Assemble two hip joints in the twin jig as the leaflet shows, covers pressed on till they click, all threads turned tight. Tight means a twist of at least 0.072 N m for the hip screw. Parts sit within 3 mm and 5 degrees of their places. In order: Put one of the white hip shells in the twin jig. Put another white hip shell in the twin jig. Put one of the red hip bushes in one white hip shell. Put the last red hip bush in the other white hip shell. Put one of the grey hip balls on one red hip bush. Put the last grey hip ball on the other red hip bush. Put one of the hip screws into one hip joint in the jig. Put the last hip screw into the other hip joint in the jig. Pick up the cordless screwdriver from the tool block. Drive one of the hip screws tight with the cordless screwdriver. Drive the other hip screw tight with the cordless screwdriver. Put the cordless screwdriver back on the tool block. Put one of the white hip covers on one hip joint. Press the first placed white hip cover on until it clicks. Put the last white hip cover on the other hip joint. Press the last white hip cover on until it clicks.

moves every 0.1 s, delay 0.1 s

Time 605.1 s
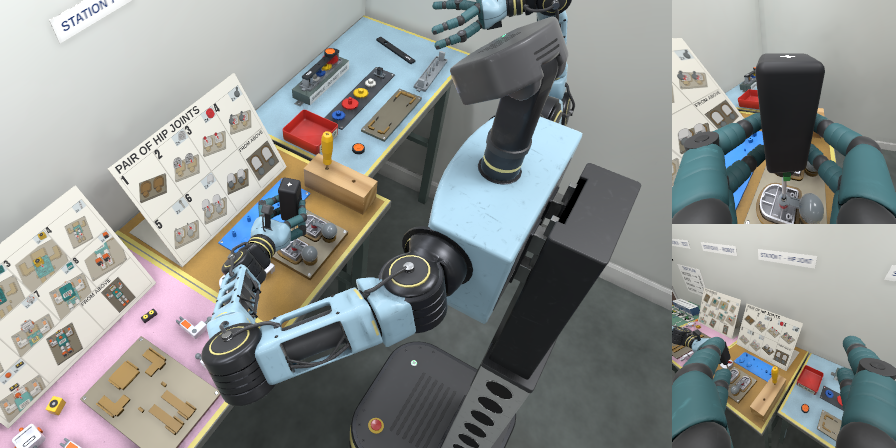C552 R555657514405529508506493600112t519434631i519566631m481566631r481434631e628714507 L476739454535520592593500464035t519527631i519476629m481476629r481528631e467690338

Lt500473490m500535483r500459479
hold
L502503499500498500500
L503503499500490500500
L503502498500485500500
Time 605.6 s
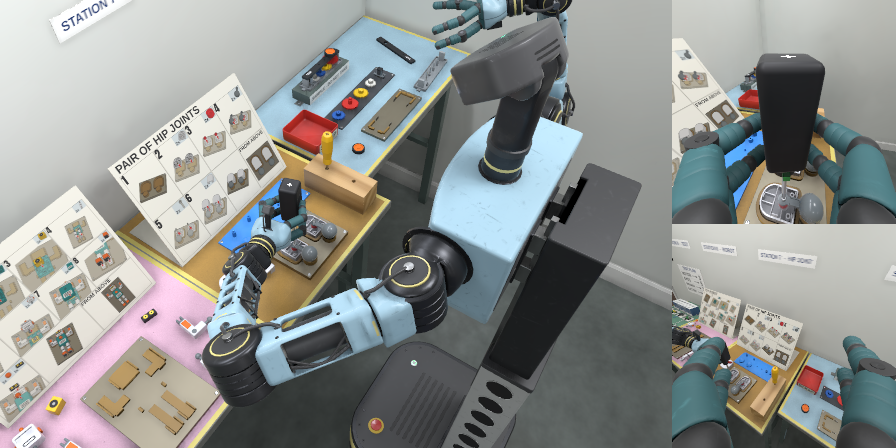C552 R555657514405529508506493600112t519434631i519566631m481566631r481434631e628714507 L476739454534520592594500466035t519527631i519476629m481476629r481528631e467690338

L503501498499484500500
L503497498499488500500
L502492498
L501490498500497500500
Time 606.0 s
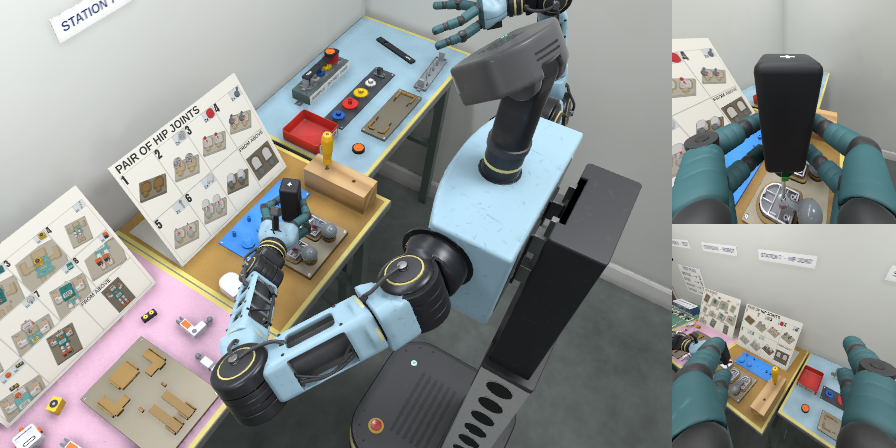C552 R555657513405529508506493600112t519434631i519566631m481566631r481434631e628714507 L476739454519521596598500481035t519527631i519475629m481475630r481527631e471695332

hold
hold
Lt500474490m501535483r501461480
hold
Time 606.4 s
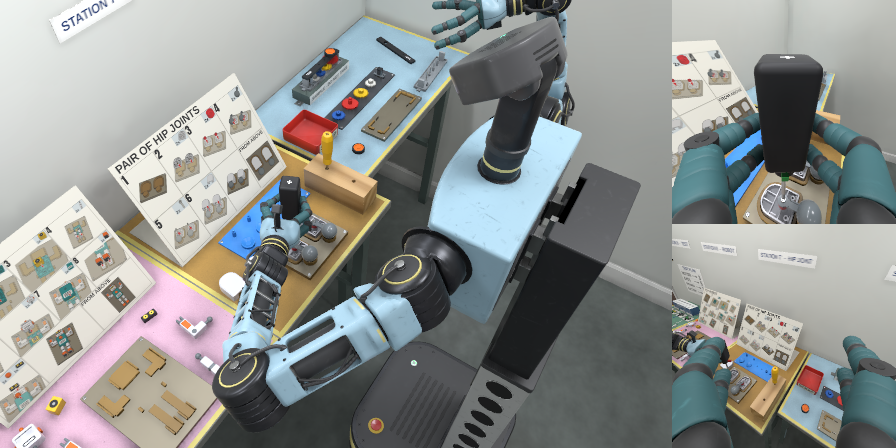C552 R555657514405529508506493600112t519434631i519566631m481566631r481434631e628714507 L476737454516521596599500484035t519527631i519475629m481475630r481527631e472695331

hold
L502492501500501500500
L504486504500503500500
L511485516500506500500r501460479
L519489529500510500500
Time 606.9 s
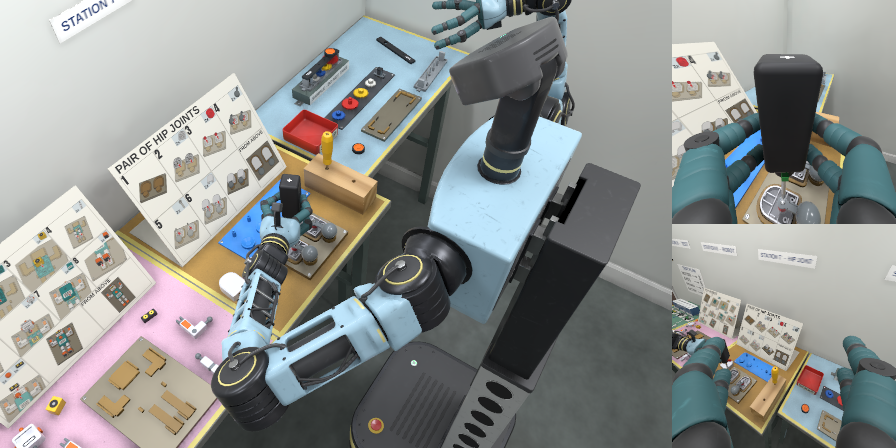C552 R555657514405529508506493600112t519434631i519566631m481566631r481434631e628714507 L477735454517521596598500483035t519527631i519475629m481475630r481527631e471694331

L525493539500512500500
L527496542500513500500
L523501535500512500500
L517506524501509500500
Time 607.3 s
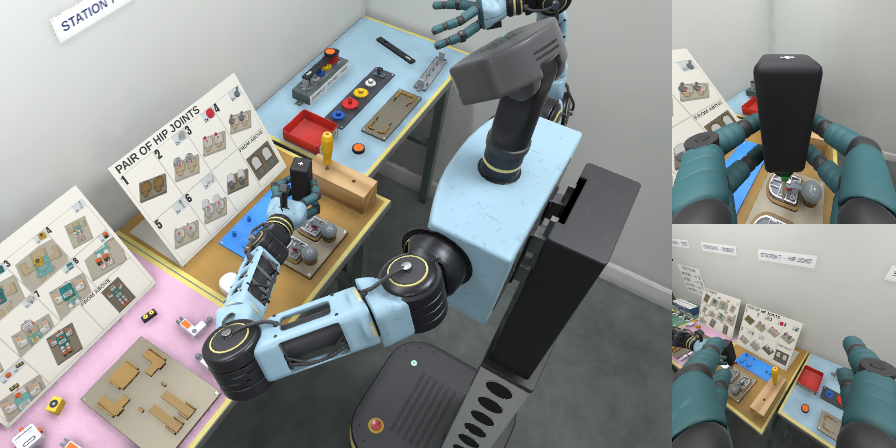C552 R555657514405529508506493600112t519434631i519566631m481566631r481434631e628714507 L483733465528521594596500471035t519527631i519475630m481475630r481527631e466692343

L510506512501506500500
hold
hold
hold
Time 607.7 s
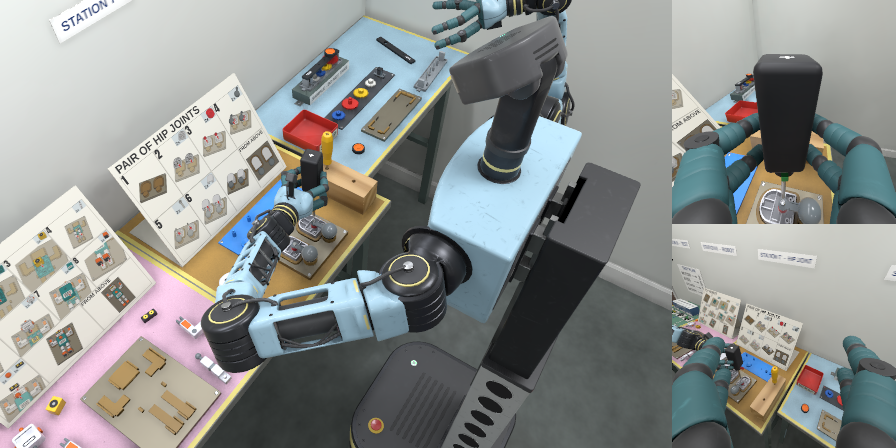C552 R555657514405529508506493600112t519434631i519566631m481566631r481434631e628714507 L488735472536520591593500463035t519527631i519475630m481475630r481527631e464692352

hold
L499503499
L498506499
L499508499
